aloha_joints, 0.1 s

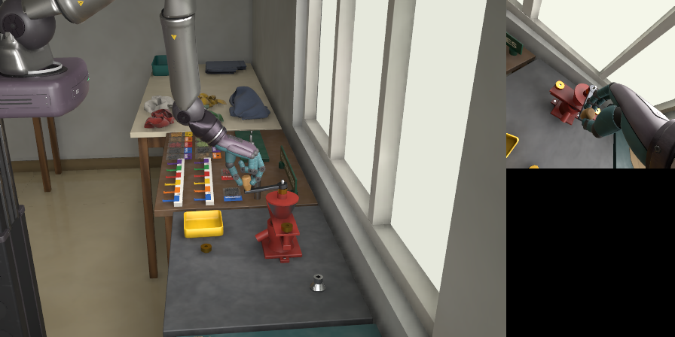R joints 13 68 16 112 10 -44 -24, 535 21 208, 12 -3 -99, 99 -1 12, 16, tips 15 31 124, 24 62 125, 6 61 125, -10 40 63, -21 39 57. Torso joints 971. Base. Camera 423 -1215 751, 10 92 -38, 99 -10 0
[0.229, 1.182, 0.275, 1.949, 0.182, -0.762, -0.413, 0.17, 0.015, 0.031, 0.124, 0.024, 0.062, 0.125, 0.006, 0.061, 0.125, -0.010, 0.040, 0.063, -0.021, 0.039, 0.057, 0.971, 0.000, 0.000, 0.000]

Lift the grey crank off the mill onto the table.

[0.217, 1.092, 0.260, 1.917, 0.274, -0.529, -0.442, 0.01, 0.016, 0.046, 0.120, 0.023, 0.054, 0.123, 0.006, 0.055, 0.122, -0.010, 0.040, 0.061, -0.021, 0.040, 0.055, 0.971, 0.000, 0.000, 0.000]
